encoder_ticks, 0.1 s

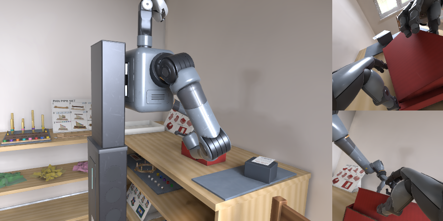R joints 17 28 -68 91 -90 -33 150, 458 128 901, 47 68 -56, 71 7 70, 59, tips 18 7 124, 27 82 125, 6 81 124, -13 42 62. L joints 51 37 -64 37 -61 70 94, 590 176 826, -22 -3 -98, -17 98 1, 94, tips 18 6 123, 29 -104 124, 6 -105 125, -13 -40 67. Torso joints 717. Base. Camera -354 -895 1216, 50 86 -13, 87 -50 3
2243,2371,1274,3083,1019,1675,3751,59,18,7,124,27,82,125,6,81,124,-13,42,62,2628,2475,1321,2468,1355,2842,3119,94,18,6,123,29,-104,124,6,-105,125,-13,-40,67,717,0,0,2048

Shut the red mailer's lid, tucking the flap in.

2242,2369,1273,3081,1015,1670,3757,43,17,13,124,27,82,125,6,81,124,-13,41,62,2627,2475,1321,2469,1356,2842,3119,94,18,6,123,29,-105,124,6,-105,125,-13,-40,67,717,0,0,2048
